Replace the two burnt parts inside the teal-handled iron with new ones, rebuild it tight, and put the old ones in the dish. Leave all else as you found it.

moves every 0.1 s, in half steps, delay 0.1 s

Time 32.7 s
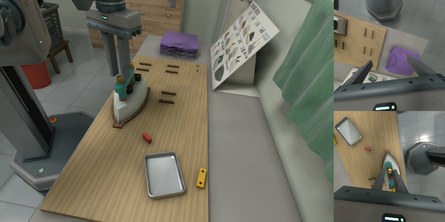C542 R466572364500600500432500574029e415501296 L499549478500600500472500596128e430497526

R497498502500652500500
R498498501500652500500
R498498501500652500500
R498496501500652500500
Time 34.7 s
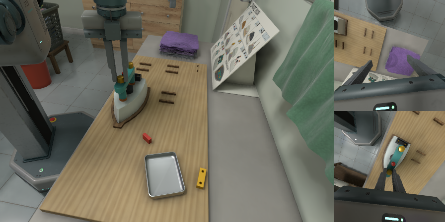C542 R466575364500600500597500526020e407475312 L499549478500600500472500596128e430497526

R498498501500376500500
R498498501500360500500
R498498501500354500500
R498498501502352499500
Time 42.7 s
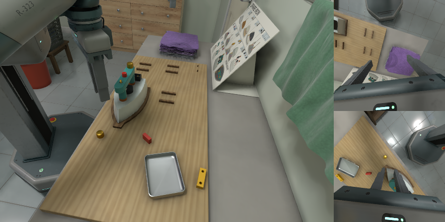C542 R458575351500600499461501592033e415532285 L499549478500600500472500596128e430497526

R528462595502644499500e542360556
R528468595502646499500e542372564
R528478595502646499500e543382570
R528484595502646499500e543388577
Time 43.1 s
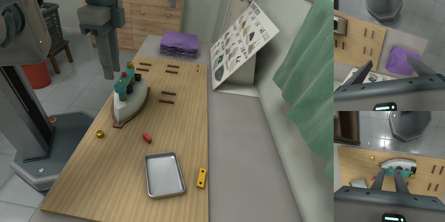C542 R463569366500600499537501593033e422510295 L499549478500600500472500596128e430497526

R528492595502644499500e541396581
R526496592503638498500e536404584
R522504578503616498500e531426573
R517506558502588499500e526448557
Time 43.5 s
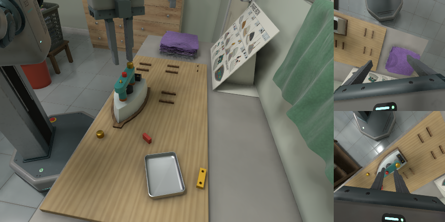C542 R468568380500600499591501541033e427493308 L499549478500600500472500596128e430497526

R509508534502554499500
hold
hold
hold
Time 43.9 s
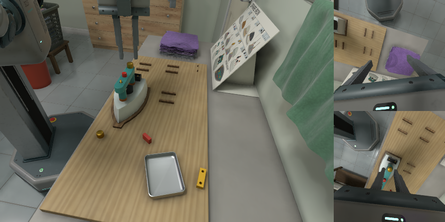C542 R470569386500600500599500511033e429490312 L499549478500600500472500596128e430497526

hold
hold
R499514503
R499528503
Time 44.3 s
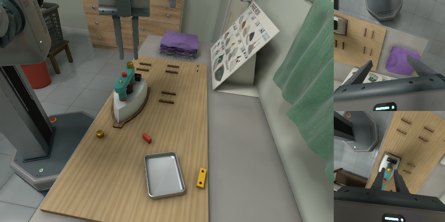C542 R470569386500600500599500511033e429490312 L499549478500600500472500596128e430497526

R498538501
R498534501
R497522502
hold
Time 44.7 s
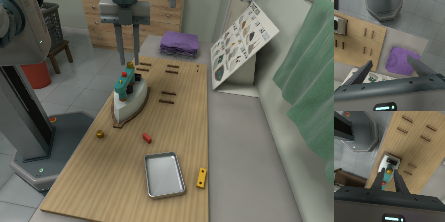C542 R470575386500600500599500511033e431491312 L499549478500600500472500596128e430497526

hold
R497500499500500500467
hold
R498498501
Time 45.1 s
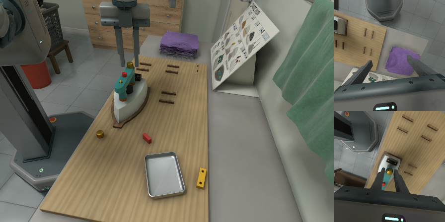C542 R470576386500600500599500511019e431492312 L499549478500600500472500596128e430497526

hold
R496498500500494500500
R498498501499456498500
R498498501499410498500e516528492
R498498501499372498500
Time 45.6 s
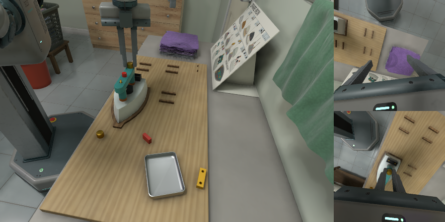C542 R470576386500600500596500528019e431493312 L499549478500600500472500596128e430497526

R498498501500356500500
R498498501500350500500e519538488
R498498501500350500500
R498498501500348500500e518536491
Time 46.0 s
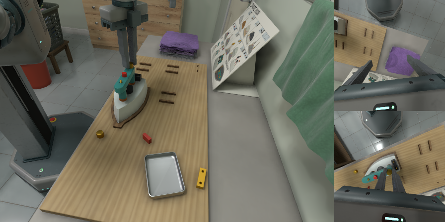C542 R470576386500600500547500588019e434498310 L499549478500600500472500596128e430497526

R499498503500348500500
R499498503500348500500e517532494
R499498503500348500500
R500498504500348500500e517530497
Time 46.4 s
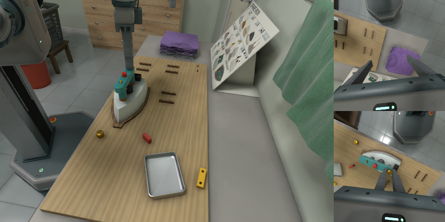C542 R470576386500600500468500595019e436503308 L499549478500600500472500596128e430497526

R500498504500348500500
R499498506500348500500
R499498506502350499500e512526497
R499498506502350499500
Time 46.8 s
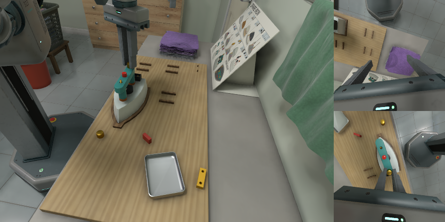C542 R470576385500600499409500541019e438507308 L499549478500600500472500596128e430497526

R497498507502348499500e512528497
R497498507502348499500
R497498507500348500500e513526499
R495498508501348502500
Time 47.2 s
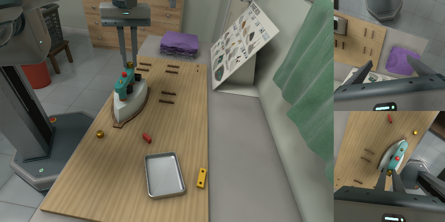C542 R470575385500600499408500461019e439510307 L499549478500600500472500596128e430497526

R495498508501348502500
R495498508501348502500e511522498
R494498506501348502500e512524500
R494498506501348502500e512524500
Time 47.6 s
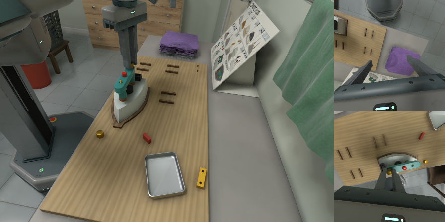C542 R470575386501600499466500406019e441513307 L499549478500600500472500596128e430497526

R493498504501348502500e510522501
R493498504501348502500e510520501
R493498504498356501500e510518501
R493498504498394501500
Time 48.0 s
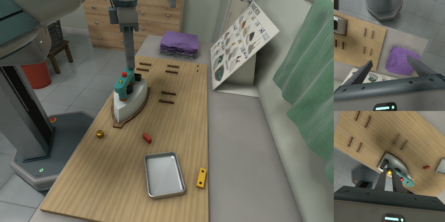C542 R470575386501600500553500415019e442516307 L499549478500600500472500596128e430497526

R495498503498438501500
hold
R494498501
R494498501500498500500
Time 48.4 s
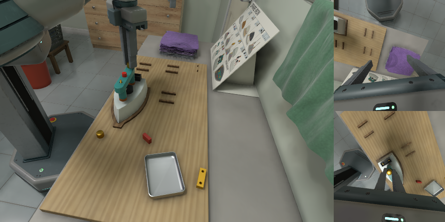C542 R470575386501600500568500426019e442517307 L499549478500600500472500596128e430497526

hold
hold
R494498501500500500510
hold
hold
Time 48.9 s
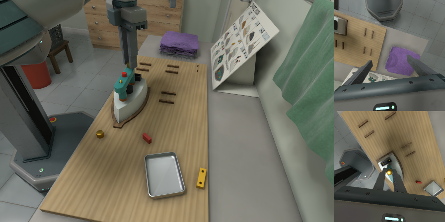C542 R470575386501600500568500427029e442517306 L499549478500600500472500596128e430497526

hold
R499498503500526500500e498484504
R499498503500570500500e485454507
R497496502500612500500
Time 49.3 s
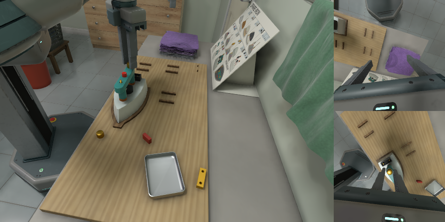C542 R470576386500600500559500420029e441515307 L499549478500600500472500596128e430497526

R497496502500638500500
R496496500500648500500
R498498501500650500500e493476504
R498498501500652500500
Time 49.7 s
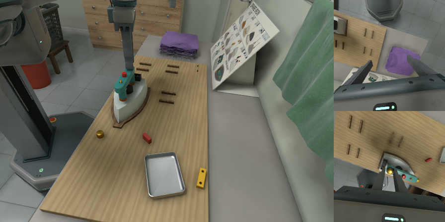C542 R470575386500600500477500403029e438508307 L499549478500600500472500596128e430497526

R498498501500652500500
R498498501500652500500e493478507
R498498501500652500500
R498498501500652500500e493480507
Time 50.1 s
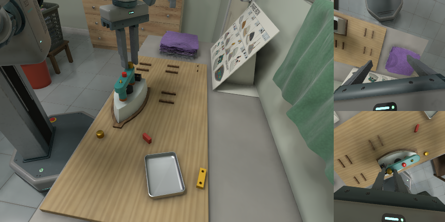C542 R470576386500600500419500442029e437505308 L499549478500600500472500596128e430497526

R498498501500652500500
R497498502500652500500e494476509
R497496502500652500500
R496498500500652500500
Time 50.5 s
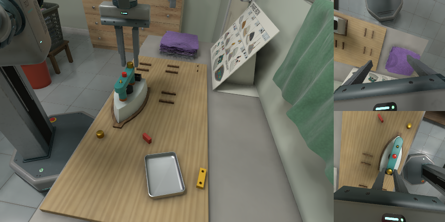C542 R470576386500600500402500521029e435501309 L499549478500600500472500596128e430497526

R498496501500652500500e490468514
R497498499500652500500
R498498501500652500500e491468515
R498498501500652500500
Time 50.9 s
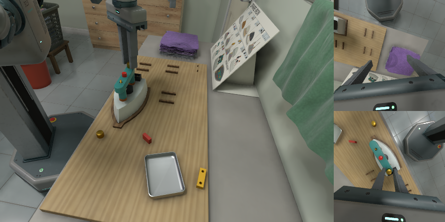C542 R470576386500600500449500586029e432495310 L499549478500600500472500596128e430497526

R497498502500652500500
R497498502500650500500e488466519
R496496500500646500500e491472515
R498498501500644500500
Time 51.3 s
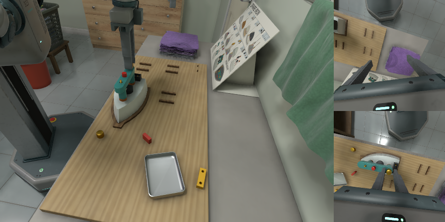C542 R470576386500600500527500596029e430490313 L499549478500600500472500596128e430497526

R498496501500646500500e488462522
R498498501500648500500
R497496502500650500500
R498498501500634500500
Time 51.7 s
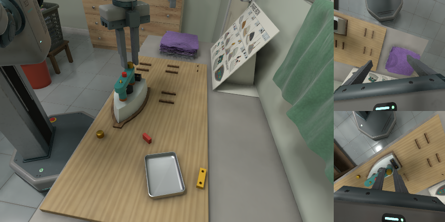C542 R470576386500600500588500548029e427483317 L499549478500600500472500596128e430497526

R498496501499592498500e489468523
hold
R497498499500518500500
R497500499500506500471
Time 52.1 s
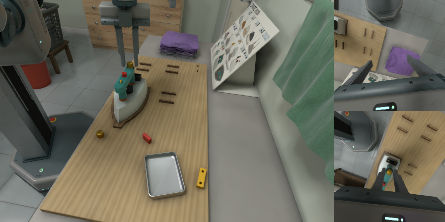C542 R470575386500600500600500510029e425479320 L499549478500600500472500596128e430497526

hold
R497498502
hold
R497498502500482500500
R497498502500440500500
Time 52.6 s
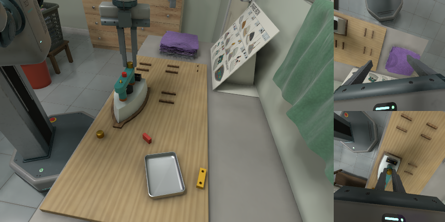C542 R470576386500600500600500509019e425479319 L499549478500600500472500596128e430497526

R497498502500396500500
R497498502500366500500
R497498502500352500500
R497498502500350500500e527556471
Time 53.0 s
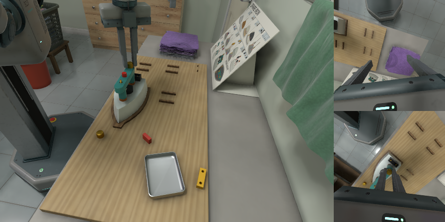C542 R470575386500600499582500557019e428485316 L499549478500600500472500596128e430497526

R498498504500348500500
R498498504500348500500
R498498504501348502500
R498498504500348500500e523546484
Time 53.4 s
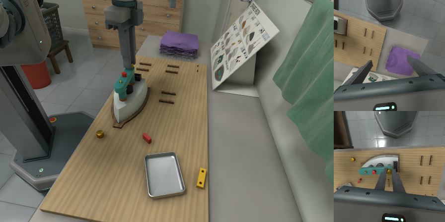C542 R470575386501600500514500599019e431492312 L499549478500600500472500596128e430497526

R498498504500348500500
R498498504500348500500
R498498504500348500500e520538490
R498498504500348500500
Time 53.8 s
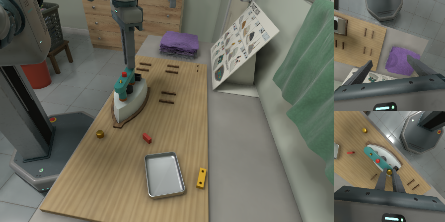C542 R470575386500600500437501577019e434498310 L499549478500600500472500596128e430497526

R498498504500346500500
R498498504500346500500e516532495
R498498504500346500500
R496498505500348500500
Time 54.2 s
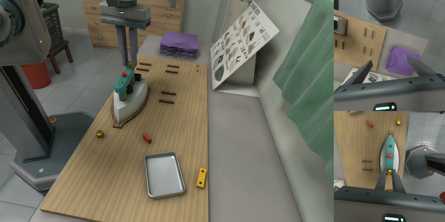C542 R470575386500600499400500505019e436503308 L499549478500600500472500596128e430497526

R496498505501348502500e514528496
R496498505501348502500
R496498505501348502500e515528498
R496498505500348500500
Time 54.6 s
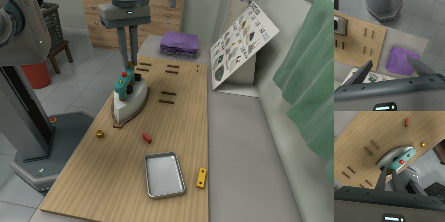C542 R470575386500600500428500430019e438507308 L499549478500600500472500596128e430497526

R496498505500348500500e515528498
R496498505500348500500
R496498505498348501500
R495498503498348501500e513522502
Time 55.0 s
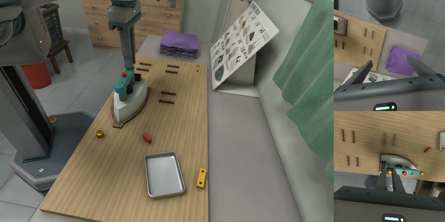C542 R470575386501600500512500401019e439511307 L499549478500600500472500596128e430496526

R495498503498364501500
R495498503500406500500
hold
hold
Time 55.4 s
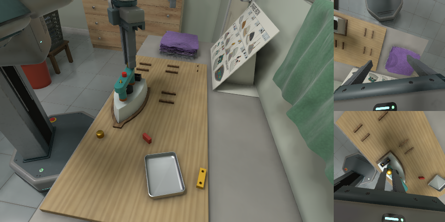C542 R470575386501600500564500423019e440513307 L499549478500600500472500596128e430497526

hold
hold
R495498503500500500511
hold
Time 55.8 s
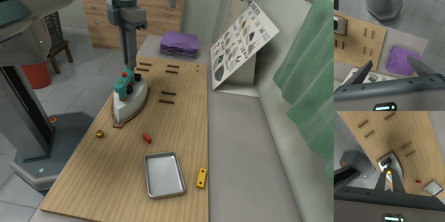C542 R470575386501600500568500426019e440513307 L499549478500600500472500596128e430497526

R497498502
hold
R498498501500504500500
R498498501500538500500
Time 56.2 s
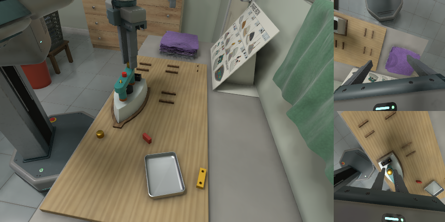C542 R470575386500600500568500426030e440513307 L499549478500600500472500596128e430497526

R498498501500582500500e500492504
R498496501500622500500
R497496502500642500500
R497498502500650500500e496482505
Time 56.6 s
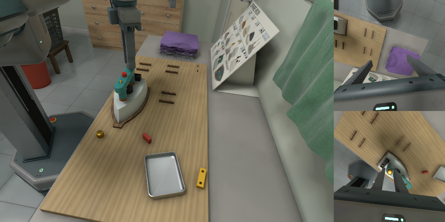C542 R470575386500600500522500402030e439511307 L499549478500600500472500596128e430497526

R497498502500652500500
R498498501500652500500
R498498501500652500500e494480506
R498496501500652500500
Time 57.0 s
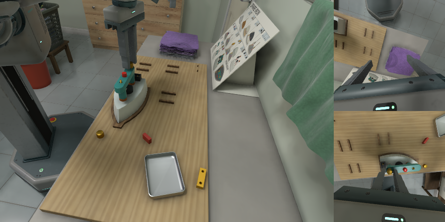C542 R470575386500600500443500418030e438507308 L499549478500600500472500596128e430497526

R498498501500652500500e494480506
R498498501500652500500
R497498502500654500500e494476509
R497496502500654500500
